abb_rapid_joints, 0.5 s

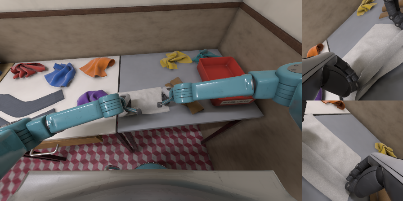R joints 83 30 -110 108 33 -61 90, 471 -75 22, -8 4 -100, 98 18 -7, 0, tips 15 41 123, 21 55 125, 4 54 124. L joints 46 35 -70 119 15 -87 77, 430 115 23, -6 -4 -100, -100 -7 6, 0, tips 15 -42 122, 21 -56 124, 4 -56 124. Torso joints 293. Base. Head 0 57. Camera 143 0 554, 54 0 -84, 0 -100 0
T_ROB_R: MoveAbsJ [83.2,30.0,-109.7,107.6,33.0,-61.1,90.0], vmax, fine, tool0;
T_ROB_R: g_MoveTo 0.0;
T_ROB_R: Set_thumb [15.3,41.1,122.7];
T_ROB_R: Set_index [20.6,55.2,124.6];
T_ROB_R: Set_middle [3.8,54.1,124.2];
T_ROB_L: MoveAbsJ [45.6,35.1,-70.4,118.8,15.2,-87.3,77.3], vmax, fine, tool0;
T_ROB_L: g_MoveTo 0.0;
T_ROB_L: Set_thumb [15.2,-41.9,122.5];
T_ROB_L: Set_index [20.5,-55.5,124.2];
T_ROB_L: Set_middle [3.8,-56.0,124.0];
Set_torso [293.0];
Set_base [0.0,0.0,0.0];
Set_head [0.0,57.3];

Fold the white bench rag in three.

T_ROB_R: MoveAbsJ [83.1,30.0,-109.7,107.3,32.9,-60.9,89.9], vmax, fine, tool0;
T_ROB_R: g_MoveTo 9.0;
T_ROB_R: Set_thumb [15.4,33.9,124.8];
T_ROB_R: Set_index [20.9,59.9,125.5];
T_ROB_R: Set_middle [4.1,60.0,125.3];
T_ROB_L: MoveAbsJ [45.5,35.1,-70.4,118.8,15.0,-87.2,77.3], vmax, fine, tool0;
T_ROB_L: g_MoveTo 9.6;
T_ROB_L: Set_thumb [15.3,-33.3,124.5];
T_ROB_L: Set_index [21.1,-60.4,125.2];
T_ROB_L: Set_middle [3.8,-59.9,125.1];
Set_base [-0.1,-0.1,0.0];
